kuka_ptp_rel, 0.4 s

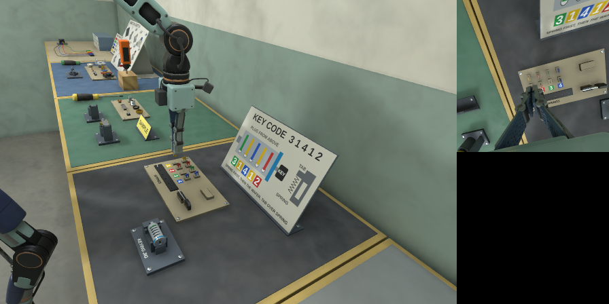R joints -6 51 11 79 -11 51 -9, 606 134 69, 1 0 -100, 50 -87 1, 1. Torso joints 387. Camera 698 -536 437, 7 87 -49, 100 -3 9

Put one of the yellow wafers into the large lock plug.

PTP_REL {A1 6.27, A2 -3.11, A3 0.23, A4 2.72, A5 0.36, A6 0.37, A7 -5.94}
GRIP(0.0)
